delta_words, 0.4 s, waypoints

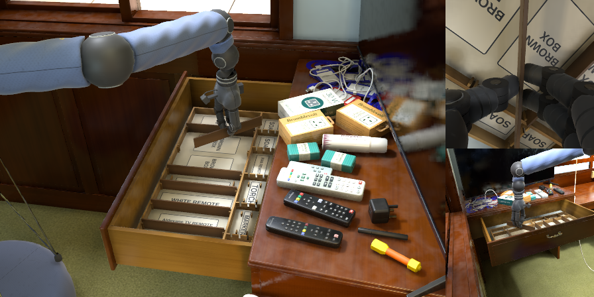R -47 1048 1477, -1 100 8, -39 -8 92, 0, tips 0 -10 176, 15 9 178, -15 10 178. Base. Camera 1823, -4 61 79, 100 7 0

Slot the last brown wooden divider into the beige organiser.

R left 52 near 12 tipaway 1 cw 28 tipleft 1t500538475i500469482m500471483 B500500500
